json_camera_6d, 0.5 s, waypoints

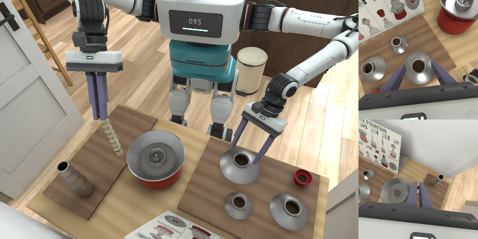R -214 -13 622, -2 94 33, -99 -5 11, 8. L 228 113 799, -29 81 51, -69 -54 48, 84. Base. Camera 1587, -6 -62 -78
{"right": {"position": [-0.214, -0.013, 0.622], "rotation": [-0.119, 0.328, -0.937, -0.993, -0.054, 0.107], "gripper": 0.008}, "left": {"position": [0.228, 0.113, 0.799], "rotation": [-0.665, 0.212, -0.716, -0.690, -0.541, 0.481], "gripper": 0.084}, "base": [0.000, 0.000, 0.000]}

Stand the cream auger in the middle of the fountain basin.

{"right": {"position": [-0.108, -0.018, 0.623], "rotation": [-0.033, 0.332, -0.943, -0.999, 0.031, 0.045], "gripper": 0.000}, "left": {"position": [0.227, 0.113, 0.798], "rotation": [-0.665, 0.213, -0.716, -0.690, -0.542, 0.479], "gripper": 0.084}, "base": [0.000, 0.000, 0.000]}
